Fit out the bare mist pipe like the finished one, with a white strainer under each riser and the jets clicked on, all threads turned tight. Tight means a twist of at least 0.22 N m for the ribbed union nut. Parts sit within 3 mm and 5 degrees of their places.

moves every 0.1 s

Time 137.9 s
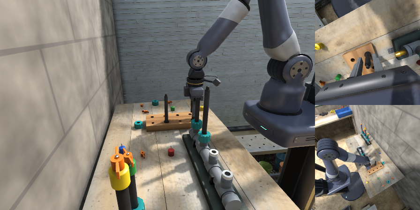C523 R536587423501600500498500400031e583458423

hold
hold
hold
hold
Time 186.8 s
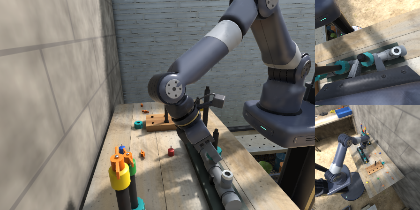C523 R536581348556583502503500400037e564484383

R501498500500511500500
hold
R500498501499502500500
hold
R500498501499502500500
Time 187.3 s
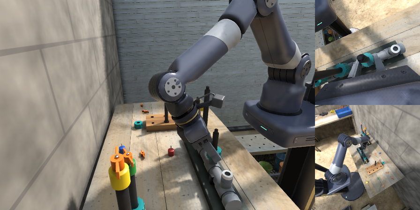C523 R536581348556583499497500400036e564483385

R500498501499508500500
R500498500499513500500
R501499501500511500500
hold
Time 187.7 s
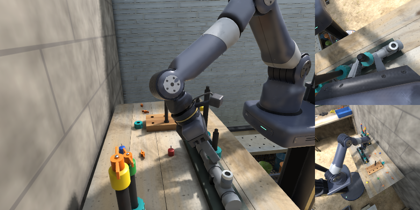C523 R536581348555583492486500401037e564482386

hold
R502499501500502499512
hold
hold
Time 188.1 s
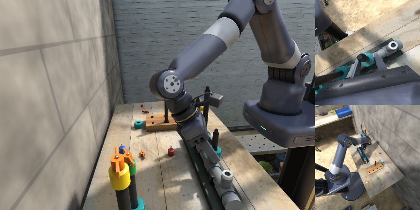C523 R536581348555583491485500401046e564482387

hold
R500498501
R497493501
R493487502
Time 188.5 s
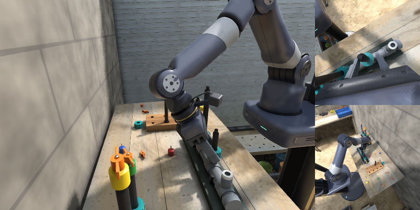C523 R535580347556583491484500401049e564482387

R489480503
R485473503500500500481
R480465505
R476460508500500501500
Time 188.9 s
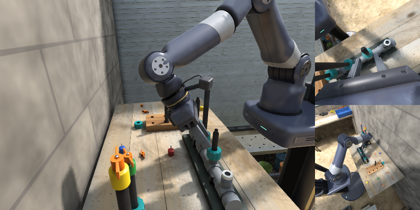C523 R529569349556583491484500401035e563481389

R472458518500500502500
R471461530500500504500
R473471544501500508500
R477483554502500512500
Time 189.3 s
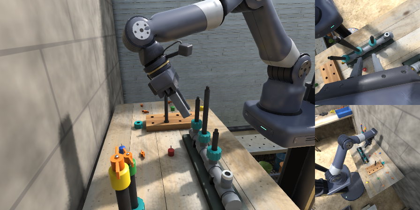C523 R516553361550586492484500401030e563477397

R483496559502500516500
R486504562502500518500
R488508563503499518500
R489508562503499518500
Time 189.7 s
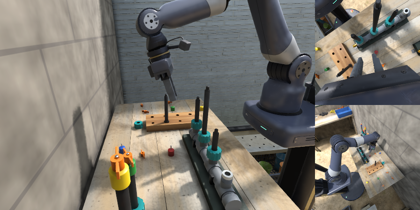C523 R510554388527596495484500401030e572466409

R489508561502500517500
R490507559502500515500
R491506550502500512500
R493505541502500509500
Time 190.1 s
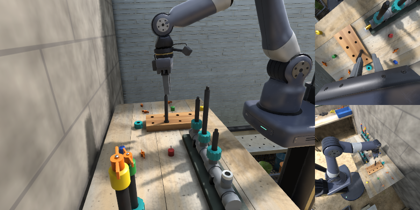C523 R507557412506600498484499401030e579460419

R496504528501500505500
R498502517501500503500
R499500508
hold
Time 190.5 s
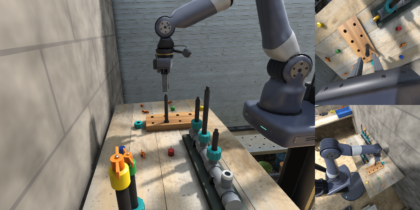C523 R506558421500600500484500401030e581459422

hold
hold
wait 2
R502500500
hold
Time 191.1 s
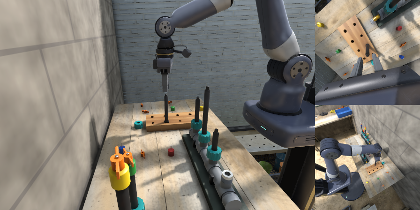C523 R506558421500600500484500401030e581459422

hold
hold
R500505500
R500512500
R501520501
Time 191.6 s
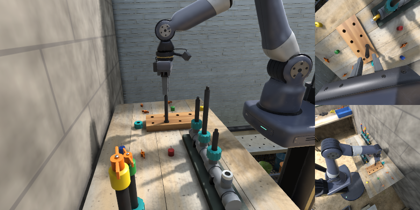C523 R506562421500600500484500401030e580459422

R501525501
R501524501
R501519500
R501512500
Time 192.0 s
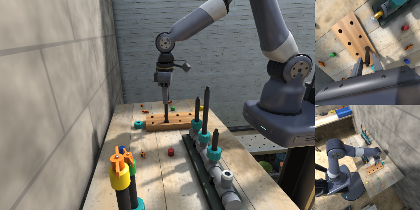C523 R506571421501600500484500401030e575462422

R501507500
R501503501
hold
hold
R501499500500500500478
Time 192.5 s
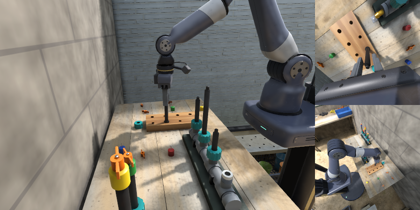C523 R506573421500600500484500401030e574463422

hold
hold
hold
hold
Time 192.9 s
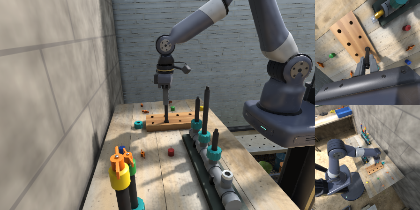C523 R506573421501600500484500401014e574463421

hold
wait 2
R500492501
R500482500
R501469495
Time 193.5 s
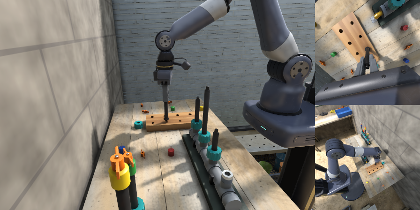C523 R506568420501600500484500401014e576462422

R501460487
R501458473
R502464458
R502474446
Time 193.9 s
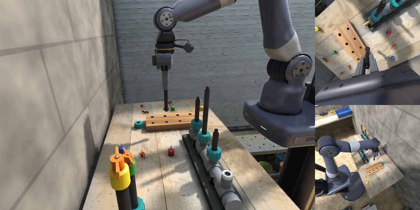C523 R505551406500600501484501401014e582458417

R502485441
R503493440
R507496440
R512497440
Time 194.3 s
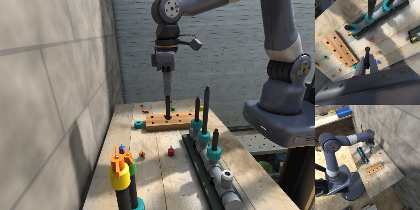C523 R506548380501600501484501401014e582460408

R517497441
R523496444
R529496445
R534496450
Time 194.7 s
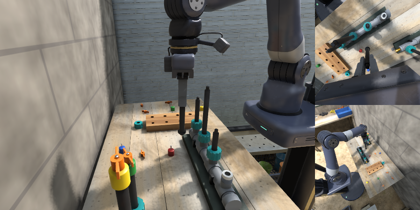C523 R516547355500600501484501401014e584461398

R538496451
R540498453
R538501457
R532507464
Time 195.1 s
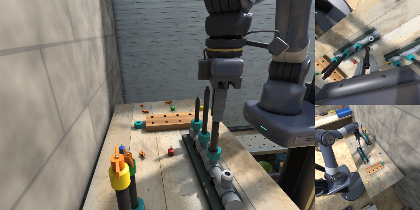C523 R531547334500600501484501401014e590461390

R524512473
R514514485
R506511495
R502506500
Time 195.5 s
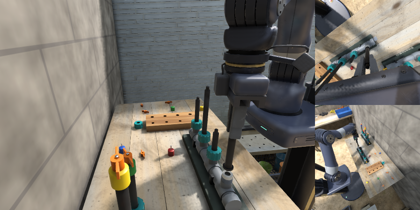C523 R537553328500600501484501401014e591463385

hold
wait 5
R500499502
hold
hold
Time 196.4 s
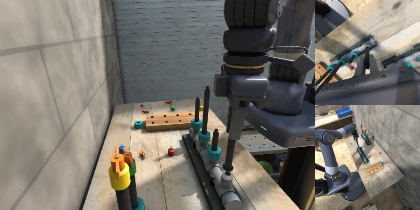C523 R536553328500600501484501401014e591463385

R501499501
hold
R501501501499501500500
R501503500
R501504501
R501504501
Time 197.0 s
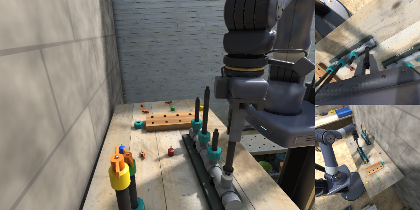C523 R537554328500600500483500401014e591463385

R500504501
R500504501
R501504501
R501504501
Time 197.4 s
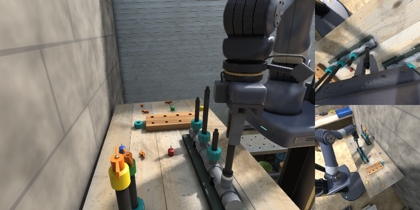C523 R537556328500600500483500401014e590463385

hold
hold
R500500501500500500516
hold
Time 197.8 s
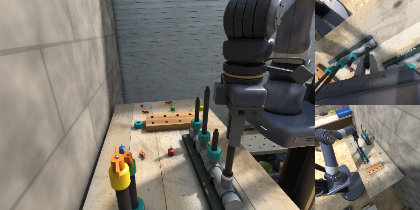C523 R537557328500600500483500401014e590463384

hold
hold
R501498501
R501491501
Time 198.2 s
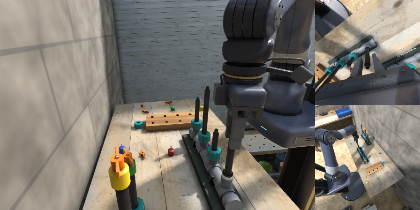C523 R537557328501600500483500401030e590463384

R501483501
R500475501
R500470502500499500522
R496468508500493499500
